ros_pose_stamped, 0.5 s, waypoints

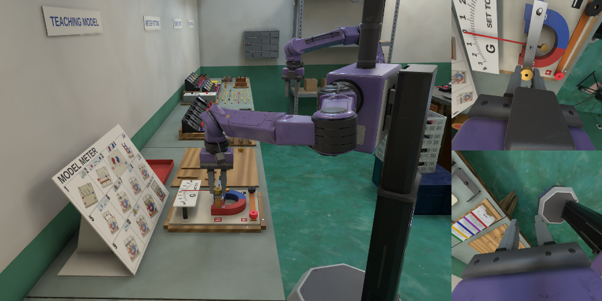R 420 -245 244, 0 0 -100, -97 -22 0, 35. L 317 502 100, 0 0 -100, -85 -53 0, 24. Base. Camera -219 1217 558, 54 -77 -35, -82 -57 -2
right_pose: {position: {x: 0.4202, y: -0.2450, z: 0.2442}, orientation: {x: -0.782, y: 0.623, z: 0.000, w: 0.002}}
right_gripper: {position: 0.0348}
left_pose: {position: {x: 0.3171, y: 0.5018, z: 0.1003}, orientation: {x: -0.875, y: 0.484, z: -0.001, w: 0.001}}
left_gripper: {position: 0.0241}
base: {forward: 0.0000, left: 0.0000, turn_left: 0.000}

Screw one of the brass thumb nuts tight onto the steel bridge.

right_pose: {position: {x: 0.4202, y: -0.2451, z: 0.2442}, orientation: {x: -0.782, y: 0.623, z: 0.001, w: 0.002}}
left_pose: {position: {x: 0.3163, y: 0.5015, z: 0.1001}, orientation: {x: -0.489, y: 0.872, z: -0.001, w: 0.000}}
left_gripper: {position: 0.0000}
